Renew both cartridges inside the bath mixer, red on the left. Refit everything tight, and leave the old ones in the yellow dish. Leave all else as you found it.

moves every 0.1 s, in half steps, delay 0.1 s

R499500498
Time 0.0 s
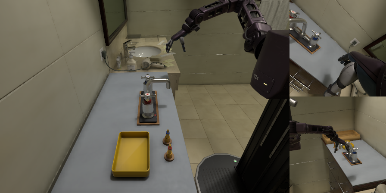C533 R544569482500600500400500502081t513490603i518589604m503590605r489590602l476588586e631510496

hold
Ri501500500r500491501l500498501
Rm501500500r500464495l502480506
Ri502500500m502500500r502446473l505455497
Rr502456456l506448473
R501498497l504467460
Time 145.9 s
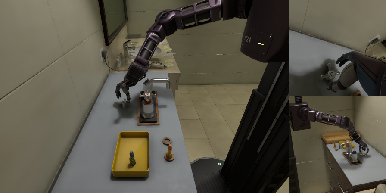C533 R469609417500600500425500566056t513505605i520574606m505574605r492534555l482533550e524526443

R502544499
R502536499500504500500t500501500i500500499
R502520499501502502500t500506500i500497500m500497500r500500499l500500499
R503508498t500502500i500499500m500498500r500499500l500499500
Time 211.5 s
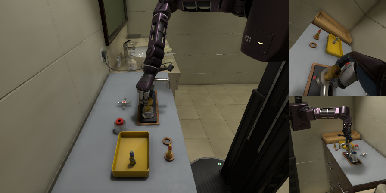C533 R500595393500600500452500412034t514515604i520562605m506562605r491536547l482535543e528503456

R471444499500534500500e515492521
R455472500500546500500t500509499e513532525
R449504501500554500500i499496499m500497499e504562514
R444530501500558500500
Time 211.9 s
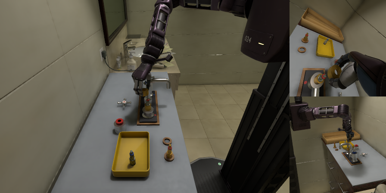C533 R495584393500600500436500423034t513515604i520562605m506562605r491536547l482535543e531500461

R443548500501560502500t500510498i499495499m500496499
R444564497501560502500t500511498m500495499
R445574499501560502500t500512498
R445580499501558502500i500494499
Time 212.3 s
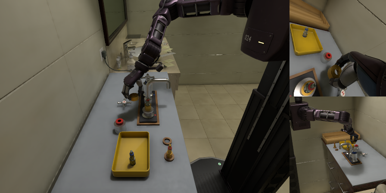C533 R484592394501600500411501454034t513516604i520562605m505562605r491536547l482535543e529514457

R446580500501556502500t501511498
R454578498502550503500e487560433
R466574498502540503500e490550435
R479560497502524503500
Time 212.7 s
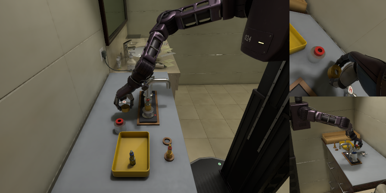C533 R474606394501600500401502486034t513516604i520562605m506562605r491536547l482535543e526528446

R492544498501512502500
R499524498
R501510497t501509499i499495500
Rt501507499i499496500m500496499
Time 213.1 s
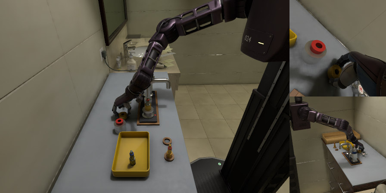C533 R470617394501600501400501502034t513516604i521562605m506562605r491536547l482535543e526534439

hold
hold
Rt500504500i500498500m500498500
R502498499500502500500t499500500i501500500m500499500
Rt500498500i500502500m500502500
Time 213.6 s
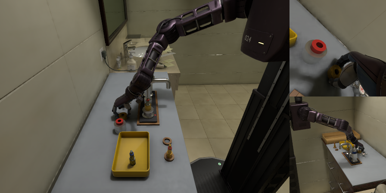C533 R470618394500600501400500502035t513515604i520562605m506562605r491536547l482535543e526534438

R502494499t500496500i500504500m500504500
R503472498t500495500i499506500m500507500r500500501l500500501
R506444499498500501500t500497500m500505500r501497503l500498504
R523422500498492501500r500498505l500499503
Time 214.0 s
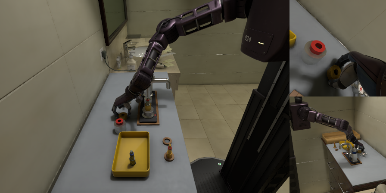C533 R470617394501600501400501503040t513512605i521565606m506565605r491536547l482535543e525533439

R544412499498482501500r500499503l501499505
R562410497500472500500r500500502
R571412496500468500500r500501503l501499503
R576422498502466499500l500499502
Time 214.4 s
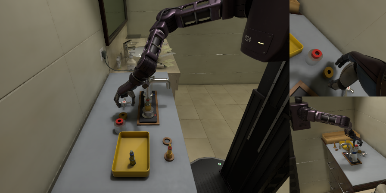C533 R477600394499600500400499492046t513510605i520569606m506569605r492534551l482533548e526522449

R580432495502466499500r500501503l500500501
R580452495501466497500r500500502l500500501
R573472497499468498500
R557492497499474498500
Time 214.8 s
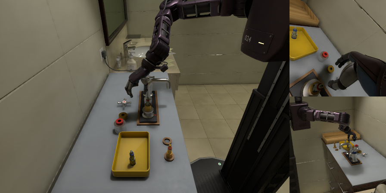C533 R492586393499600500404499470047t513510605i520569606m506569605r492534555l482533550e530514460

R540506496500482500500
R521508496502490499500e502498503
Re499496498
hold
